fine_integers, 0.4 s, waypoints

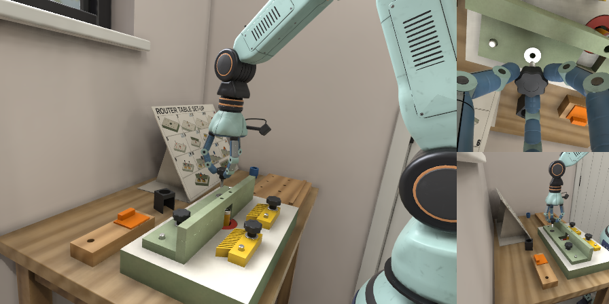R 370 -145 109, 1 0 -100, 30 95 1, 30, tips 0 -24 146, 19 11 146, -20 11 146. Base. Camera 167 481 312, 29 -93 -23, -94 -32 10
36999,-14500,10870,4718,30975,91,2987,0,-2413,14613,1861,1073,14591,-2027,1128,14600,0,0,0

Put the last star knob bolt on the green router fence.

36942,-14532,8638,4730,30980,95,1535,0,-1208,14155,440,256,13875,-504,234,13830,-5,0,0
